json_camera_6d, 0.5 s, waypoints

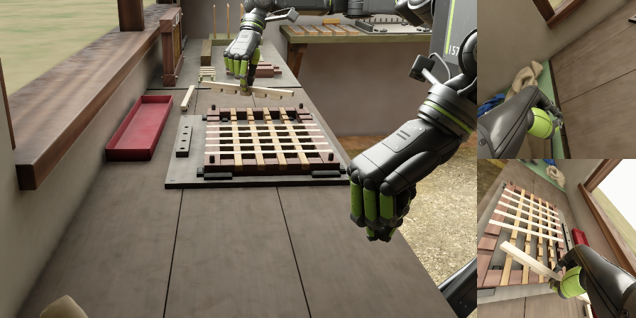R 21 -186 1305, 1 93 37, -46 33 -83, 2, tips 15 35 124, 16 59 125, 7 45 62, -10 42 56, -22 42 51. L 160 85 593, 2 93 37, 98 -9 19, 0, tips 14 -38 123, 19 -49 125, 6 -44 68, -10 -41 60, -21 -40 55. Base. Camera 378, -1 -93 -36
{"right": {"position": [0.021, -0.186, 1.305], "rotation": [0.889, 0.161, -0.428, -0.458, 0.329, -0.826], "gripper": 0.002, "thumb": [0.015, 0.035, 0.124], "index": [0.016, 0.059, 0.125], "middle": [0.007, 0.045, 0.062], "ring": [-0.010, 0.042, 0.056], "little": [-0.022, 0.042, 0.051]}, "left": {"position": [0.160, 0.085, 0.593], "rotation": [-0.211, -0.357, 0.910, 0.977, -0.092, 0.190], "gripper": 0.000, "thumb": [0.014, -0.038, 0.123], "index": [0.019, -0.049, 0.125], "middle": [0.006, -0.044, 0.068], "ring": [-0.010, -0.041, 0.060], "little": [-0.021, -0.040, 0.055]}, "base": [0.000, 0.000, 0.000]}

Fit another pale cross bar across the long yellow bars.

{"right": {"position": [0.048, -0.148, 1.223], "rotation": [0.999, 0.005, -0.041, -0.040, 0.363, -0.931], "gripper": 0.000, "thumb": [0.017, 0.044, 0.121], "index": [0.018, 0.050, 0.121], "middle": [0.007, 0.045, 0.062], "ring": [-0.010, 0.041, 0.057], "little": [-0.021, 0.041, 0.051]}, "left": {"position": [0.160, 0.085, 0.593], "rotation": [-0.211, -0.359, 0.909, 0.977, -0.092, 0.190], "gripper": 0.000, "thumb": [0.015, -0.041, 0.122], "index": [0.019, -0.051, 0.125], "middle": [0.006, -0.044, 0.068], "ring": [-0.010, -0.041, 0.060], "little": [-0.021, -0.040, 0.055]}, "base": [0.000, 0.000, 0.000]}
